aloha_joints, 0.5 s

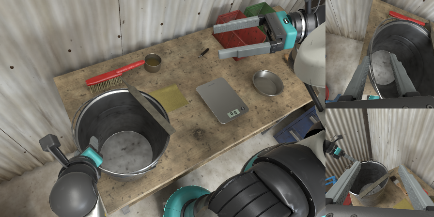R joints 62 32 -20 143 -105 83 38, 321 24 1428, 46 83 -33, 85 -52 -12, 80. L joints -17 43 52 133 -107 97 27, 315 372 1201, 62 -16 -77, 21 -91 36, 42. Torso joints 441. Camera 74 352 1758, 40 -33 -86, -49 -87 11
[-0.292, 0.749, 0.912, 2.325, -1.872, 1.697, 0.465, 0.52, 1.083, 0.551, -0.356, 2.504, -1.824, 1.442, 0.665, 1.00, 0.441]

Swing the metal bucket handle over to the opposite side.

[-0.305, 0.733, 0.896, 2.305, -1.901, 1.673, 0.428, 0.52, 1.083, 0.551, -0.356, 2.504, -1.824, 1.442, 0.666, 1.00, 0.441]
